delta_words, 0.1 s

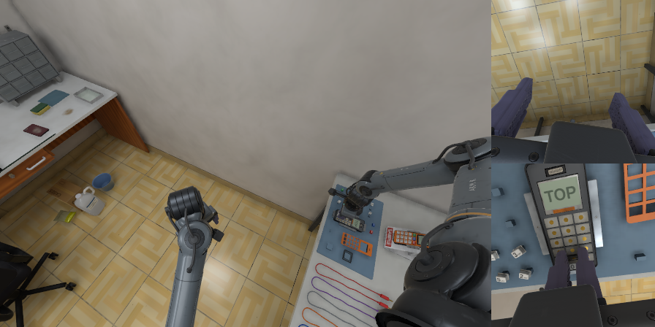R 439 892 345, 6 100 3, -46 5 -89, 12. L -141 655 201, 0 100 0, 74 0 68, 94. Base. Camera 1729, 0 82 58, 100 0 0

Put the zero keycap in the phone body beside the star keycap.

R up 4 tipaway 3 tipright 6 close 4 L right 0 B500500500
